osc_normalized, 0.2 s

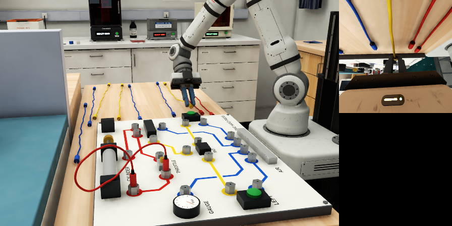R 403 -88 48, -2 71 -70, -100 -6 -4, 12. Base. Camera 701 1074 402, -18 -93 -31, -98 19 0

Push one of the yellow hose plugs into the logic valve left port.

[0.014, 0.189, 0.156, -0.180, -0.103, 0.105, 1.00, 0.000, 0.000, 0.000]
